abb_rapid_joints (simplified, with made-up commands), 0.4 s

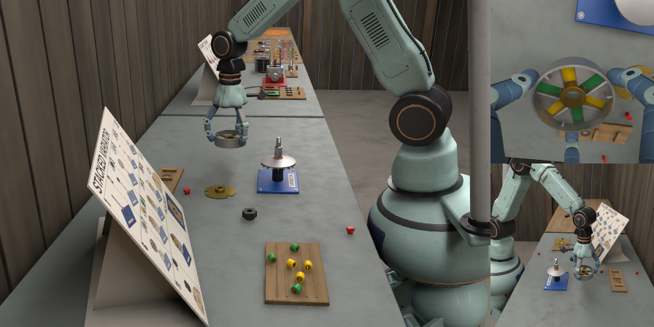R joints 27 17 103 6 50 -99, 406 -208 110, 0 0 -100, 36 93 0, 86, tips 0 -50 147, 44 25 147, -45 25 147. Torso joints 192. Base. Camera 306 1012 512, 5 -93 -37, -100 -5 0
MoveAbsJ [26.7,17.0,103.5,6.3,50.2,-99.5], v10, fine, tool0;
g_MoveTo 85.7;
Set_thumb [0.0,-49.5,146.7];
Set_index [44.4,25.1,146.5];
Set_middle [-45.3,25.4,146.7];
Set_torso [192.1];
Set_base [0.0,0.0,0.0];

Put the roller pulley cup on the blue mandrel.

MoveAbsJ [29.0,5.5,109.6,6.4,56.0,-74.6], v300, fine, tool0;
g_MoveTo 71.1;
Set_thumb [0.0,-39.4,145.7];
Set_index [28.6,17.3,144.8];
Set_middle [-29.7,17.7,144.9];
